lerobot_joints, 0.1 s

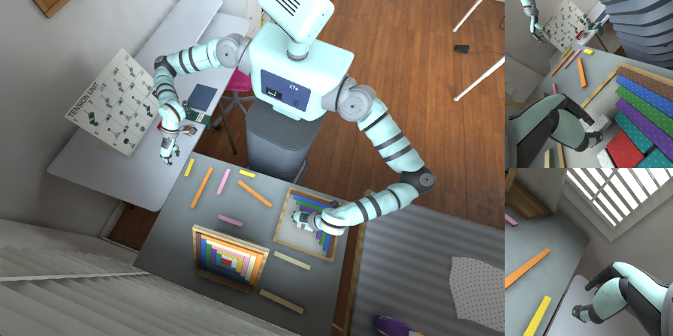R joints 33 67 -24 126 74 -95 81, 469 -280 133, -1 0 -100, 100 0 -1, 18, tips 12 18 105, 12 61 106, 6 36 62. L joints 38 74 -46 109 112 -66 -28, 412 268 35, -3 12 -99, -20 97 12, 6, tips 14 -26 104, 13 -52 105, 6 -38 53. Torso joints 243. Base. Camera 657 194 940, -35 -21 -91, -50 86 0
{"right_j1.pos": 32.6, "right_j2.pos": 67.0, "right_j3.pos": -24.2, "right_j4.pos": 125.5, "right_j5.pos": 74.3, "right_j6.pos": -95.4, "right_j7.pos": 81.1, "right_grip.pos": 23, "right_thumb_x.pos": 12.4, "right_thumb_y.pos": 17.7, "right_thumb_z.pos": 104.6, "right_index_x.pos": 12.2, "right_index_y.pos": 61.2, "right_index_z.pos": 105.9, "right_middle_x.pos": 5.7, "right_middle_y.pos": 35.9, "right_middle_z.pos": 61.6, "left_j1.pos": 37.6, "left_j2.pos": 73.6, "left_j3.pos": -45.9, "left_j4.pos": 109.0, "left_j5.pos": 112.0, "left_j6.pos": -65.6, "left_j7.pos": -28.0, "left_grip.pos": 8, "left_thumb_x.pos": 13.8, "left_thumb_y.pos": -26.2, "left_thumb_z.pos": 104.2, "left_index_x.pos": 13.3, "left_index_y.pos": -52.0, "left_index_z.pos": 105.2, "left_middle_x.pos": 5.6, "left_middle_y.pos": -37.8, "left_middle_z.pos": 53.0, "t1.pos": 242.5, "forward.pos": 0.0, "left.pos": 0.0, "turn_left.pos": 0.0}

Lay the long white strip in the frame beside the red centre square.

{"right_j1.pos": 32.6, "right_j2.pos": 67.0, "right_j3.pos": -24.2, "right_j4.pos": 125.5, "right_j5.pos": 74.3, "right_j6.pos": -95.4, "right_j7.pos": 81.1, "right_grip.pos": 23, "right_thumb_x.pos": 12.4, "right_thumb_y.pos": 17.1, "right_thumb_z.pos": 104.6, "right_index_x.pos": 12.1, "right_index_y.pos": 60.8, "right_index_z.pos": 105.8, "right_middle_x.pos": 5.6, "right_middle_y.pos": 36.0, "right_middle_z.pos": 61.9, "left_j1.pos": 37.0, "left_j2.pos": 72.8, "left_j3.pos": -46.3, "left_j4.pos": 108.2, "left_j5.pos": 111.4, "left_j6.pos": -65.1, "left_j7.pos": -28.1, "left_grip.pos": 7, "left_thumb_x.pos": 13.8, "left_thumb_y.pos": -25.2, "left_thumb_z.pos": 104.2, "left_index_x.pos": 13.3, "left_index_y.pos": -53.0, "left_index_z.pos": 105.2, "left_middle_x.pos": 5.6, "left_middle_y.pos": -37.4, "left_middle_z.pos": 53.6, "t1.pos": 242.5, "forward.pos": 0.0, "left.pos": 0.0, "turn_left.pos": 0.0}
